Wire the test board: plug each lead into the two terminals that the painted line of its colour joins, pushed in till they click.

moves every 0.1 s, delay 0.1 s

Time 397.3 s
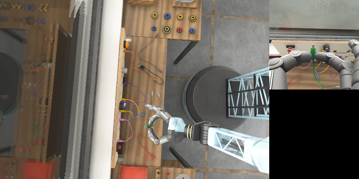C585 R522772232411545509510500599004t500483658i530594676m500510661r470594676e611629222

R504500557m500486491e486497531
R503500557500500499500e485498533
R504501557e486499534
R503499557e486499535
R503500557e487501537
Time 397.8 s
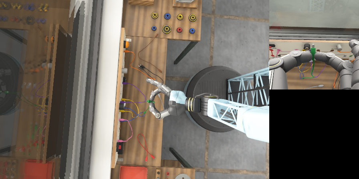C585 R524772262412546509510500599004t500483658i530595676m500510661r470594676e604627239

R502500557e487501537
R502500558e488503537
R501500557e489503538
R500500557e490504538
R499500557e491505538
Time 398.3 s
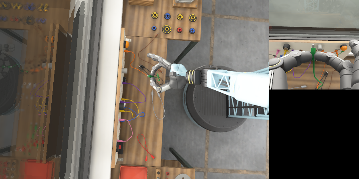C585 R525772292412546509510500599004t500483658i530595676m500510661r470594676e597628259

R497500557e492506538
R495501556e493508537
R494501556500500501500e493509536
R493501556e494510536
R491500557e495510535
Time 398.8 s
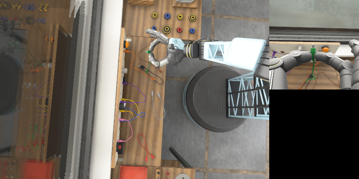C585 R522772322412546509510500600004t500483658i530595676m500510661r470594676e592632278

R490501556e496511534
R489501556500501501500m500484490e496513533
R488501555m500485490e496514532
R489501553m500486491e496514530
R489501550500500501500t500510493m500483488e497514528
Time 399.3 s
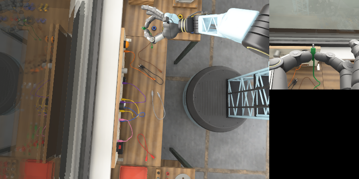C585 R517773352411545509510500599004t500483658i530595676m500510661r470594676e589638297

R491501542t500512492m500480486e498513524
R492501534t500514491m500477484e498511519
R493500529t500516489m500474481e498509515
R494502527t500513492i500498501m500479486r500498501
R494510522t500509494i500496502m500484490r500496502
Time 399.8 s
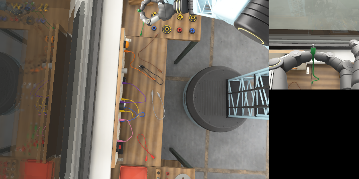C585 R511774373411544509510501600004t500483658i530595676m500510661r470594676e588644309

R495519514500501499500i500498501m500485491r500498501
R496527501500500498500m500484490r500501500
R498529489500500497500i500502499e487519496
R499523477500501497500m500485491
R498516468500501497500
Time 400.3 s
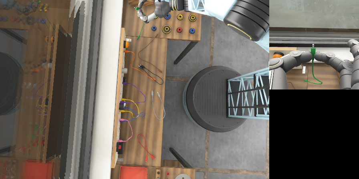C585 R509784378412547508510501600004t500483658i530592678m500510661r470594677e584653313

R498514464500501497500i500501499m500484489
R499519465500502497500t500508495m500485491e491504477
R499526467500503496500e487511475
R499532468500505496500r500500499e485516474
R501536470499508495500e484519472
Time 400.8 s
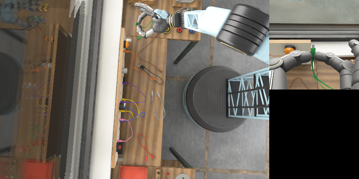C585 R508795360415551511513500599004t500483658i530594676m500510661r470594677e579656302

R503537472499510495500t500509494m500484489e484521469
R504535475500513496500r500501500
R507532478501515496500t500511493m500481487
R508530481501516496500t500513492m500478485
R508527484501516496500t500515490m500476482
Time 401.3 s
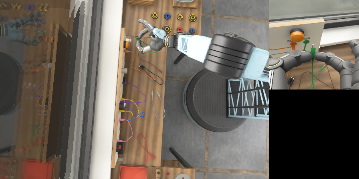C585 R510813347423558526532499595004t500483658i530594676m500510661r470595676e571666286

R508527485501516496500t500517489m500473480e492521458
R508526485500516496500t500518487m500471477e493522456
R509526486500517496500e495522457
R510525488500517497500e496524459
R512525490500516497500
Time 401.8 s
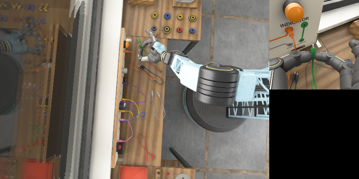C585 R515827340436562545555497584004t500483658i530594676m500510661r470595676e567677266

R514524493500516497500
R517524495500516496500
R519523497500516496500
R520522499500517497500
R520522499500517497500
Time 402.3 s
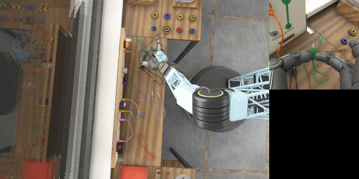C585 R524841336457566561578493562004t500483658i530594676m500510661r470594676e567690248

R518521500500515497500e507536459
R517520501499514498500e509537460
R516521506499513498500e508539469
R516523512499512498500e502533490
R515525517499511499500e493521517
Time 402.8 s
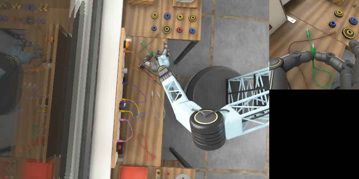C585 R534853337477569569591490539004t500483658i530594676m500510661r470594676e570708230

R513523520499510499500
R511518518499507499500t500516489i500499501m500474480r500499500
R505508509t500513492i500496502m500478485r500495502
R502502502500501500500t500509494i500494502m500483489r500494502
Rt500508495i500497501m500485491r500498501
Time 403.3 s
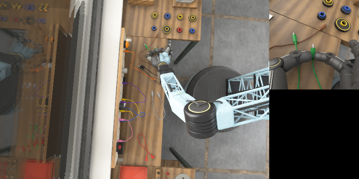C585 R540863345489570571596489526004t500483658i530594676m500510661r470594677e567715240

Ri500501500m500485490r500501499
R501500501i500504499r500503499
R505501503500503500500
R510502508500506500500i500502499r500503499
R511505511499507501500
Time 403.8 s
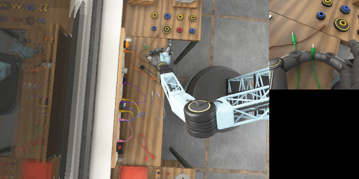C585 R541863345490570571596489525004t500483658i530593677m500510661r470592677e566715242

R511507511499506501500
R508508506500504500500
R504508503500502500500t500507496m500488493
R501506501t500503498m500495497
Rt500499500m500500501
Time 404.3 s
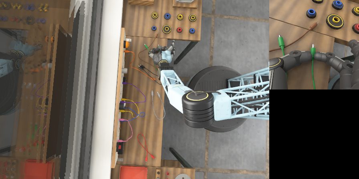C585 R545867349496570571598490516004t500483658i530594677m500510661r470594677e565715249

Rm500501500
Rt500498500
Rm500502500
Rt500496501m500503500
Rt500492501i500509496m500509500r500509496
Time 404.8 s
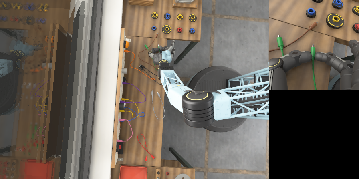C585 R546867349496570571598490516006t500482657i530594677m500511661r470594677e565716250

Rt500491501i500517491m500509499r500517491
Rt500491501i500517491m500506499r500520488
Rt500493502i500516490m500501500r500516490
Rt500494502i500515489m500499500r500514489
Ri500512491r500511492
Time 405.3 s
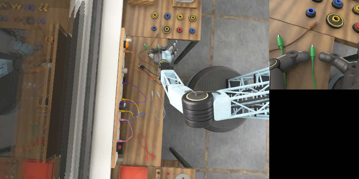C585 R546867349496570571598491516021t500476656i530612667m500520660r470613666e565716249

Rt500496503i500508493
Rr500504497
Ri500503498r500501499
Rt500498503i500505496
Ri500503497
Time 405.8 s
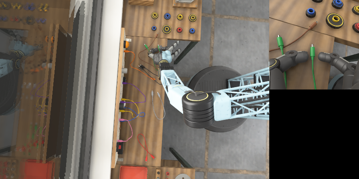C585 R546867349495570571598491516021t500475657i530622660m500519660r470624657e565716249

R499504501t500498504
R498505502500499498500t500499502m500498499
R499506502t500504501m500495499
Rt500504501m500495500
Rm500495500
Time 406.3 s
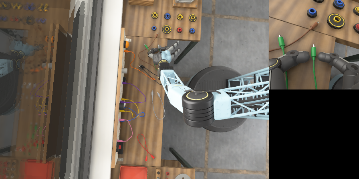C585 R545867349495570571598490517018t500477657i530625657m500518660r470624657e564716250

Rt500502502m500495501
Rt500502502m500501500
Rt500503502m500502500
hold
Rt500503501
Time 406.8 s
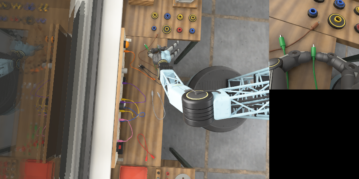C585 R544867349495571571598490517009t500482657i530624657m500514660r470624657e564716250

Rt500503501
Rt500503501
hold
Rt500503502
Rt500503499i500498502m500490495r500498502
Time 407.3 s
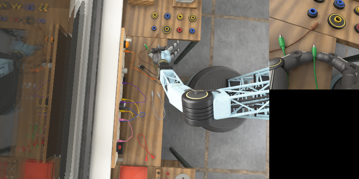C585 R544867349495570571598490516007t500485656i530624657m500515660r470624657e564716251

Rt500509495i500493506m500479488r500493506
Rt500515490m500471480
R502503500i500492506r500492506
R502497500t500516490i500492506m500471480r500492506
R502489500i500492506r500492506
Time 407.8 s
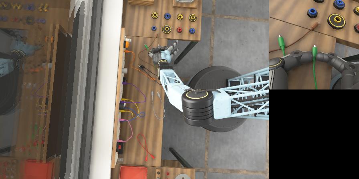C585 R545867350496570571598490516005t500486656i530618663m500514660r470617663e564715251

R500482500t500516490i500492505m500472481r500492505
R500481500t500513493i500492505m500477485r500492505
R501489500t500509495i500492505m500482489r500492505
R500496500t500507496i500492505m500486491r500492505
Ri500492505r500492505
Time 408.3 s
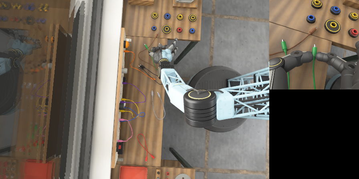C585 R545860349496571571598489517004t500486657i530606671m500513661r470606671e564709250

Ri500493503r500494503
hold
hold
Ri500497501r500499500
hold
Ri500498501r500498500
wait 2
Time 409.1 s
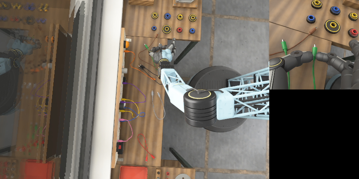C585 R545860349496570571598489517005t500486657i530594676m500513661r470595676e564709250

R499496498501496501500e504503481
R498491496501492501500e506504472
R498487495501491501500t500508495m500485491e505497479
R497486496500491501500m500486491
R498490497500491501500
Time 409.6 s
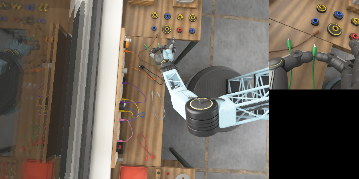C585 R544856348487570571596490527005t500486657i530594677m500513661r470595676e566709243

R497488496500490501500m500485491
R496485495500487502500t500510493i500501500m500482488
R495481494500485503500t500512492m500479486
R495480494500484503500t500514491m500477484
R495480493500483502500t500515490m500474482
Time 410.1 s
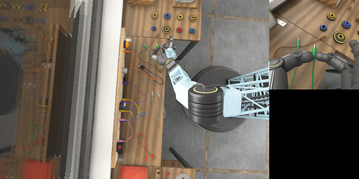C585 R542849346472569567589492545004t500486657i530595676m500513661r470595676e565696253

R493481493499483502500t500517488m500472479
R490482496499483503500
R487484499498483503500t500519488m500470479e502482528
R484485501498483502500i500499500e502484529
R481486502498484502500e503485532
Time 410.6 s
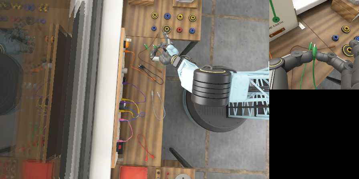C585 R536839342449568553570497572004t500486657i530595676m500514661r470595676e566684267

R480488504498484503500e503487534
R479489506497483503500e504489535
R478488505497483502500e506488537
R478488505497483502500e507488537
R477488505497483502500
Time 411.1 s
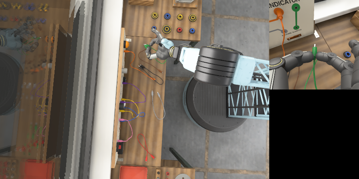C585 R525832343434567532546502589004t500487658i530594677m500514662r470595676e568677283

R477489506497483501500
R477489505496483501500
R475490505495484499500e511491535
R473493506495485497500
R472496505495486495500
